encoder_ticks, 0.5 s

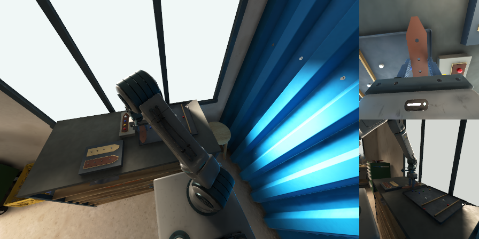R joints -38 45 -12 98 13 39 21, 524 266 84, 0 0 -100, 3 100 0, 45. Torso joints 542. Base. Camera -2 132 769, 62 -15 -77, -24 -97 0
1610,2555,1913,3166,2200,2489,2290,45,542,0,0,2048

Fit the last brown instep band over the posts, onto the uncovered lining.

1546,2610,2005,3031,2096,2552,2048,35,542,0,0,2048
